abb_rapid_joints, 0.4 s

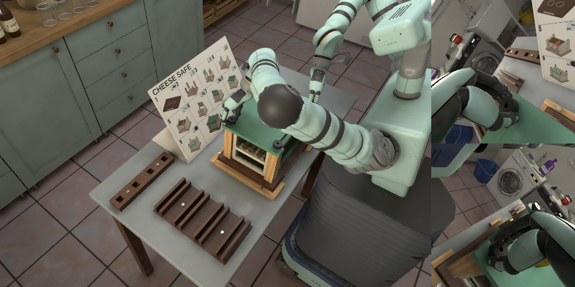R joints 132 55 -91 127 -63 43 153, 311 37 210, -1 -1 -100, -22 97 0, 19, tips 12 23 104, 20 54 106, 5 56 105. L joints 143 69 -119 117 -124 116 -84, 481 265 211, 0 0 -100, -31 -95 0, 20, tips 13 -23 104, 21 -55 105, 6 -55 105. Torso joints 164. Base. Camera 92 860 917, 40 -52 -76, -80 -60 0
T_ROB_R: MoveAbsJ [131.8,54.6,-90.7,126.6,-62.6,43.3,152.7], vmax, fine, tool0;
T_ROB_R: g_MoveTo 19.5;
T_ROB_R: Set_thumb [11.7,23.1,104.4];
T_ROB_R: Set_index [19.8,54.3,105.7];
T_ROB_R: Set_middle [4.7,56.0,105.3];
T_ROB_L: MoveAbsJ [143.4,69.4,-119.4,117.2,-124.2,116.2,-83.8], vmax, fine, tool0;
T_ROB_L: g_MoveTo 20.0;
T_ROB_L: Set_thumb [12.9,-22.7,104.5];
T_ROB_L: Set_index [20.7,-55.3,105.1];
T_ROB_L: Set_middle [5.7,-55.4,105.1];
Set_torso [163.7];
Set_base [0.0,0.0,0.0];

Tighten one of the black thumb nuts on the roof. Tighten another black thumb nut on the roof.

T_ROB_R: MoveAbsJ [132.3,54.6,-91.7,127.0,-62.4,42.1,152.8], vmax, fine, tool0;
T_ROB_R: g_MoveTo 5.0;
T_ROB_R: Set_thumb [14.3,38.2,99.9];
T_ROB_R: Set_index [18.4,45.8,103.4];
T_ROB_R: Set_middle [4.6,48.8,102.6];
T_ROB_L: MoveAbsJ [143.1,69.5,-119.4,117.3,-124.4,116.0,-83.6], vmax, fine, tool0;
T_ROB_L: g_MoveTo 5.3;
T_ROB_L: Set_thumb [14.0,-38.0,99.5];
T_ROB_L: Set_index [19.1,-46.7,102.5];
T_ROB_L: Set_middle [5.4,-47.8,102.3];
Set_torso [165.1];
Set_base [0.1,-0.1,0.0];
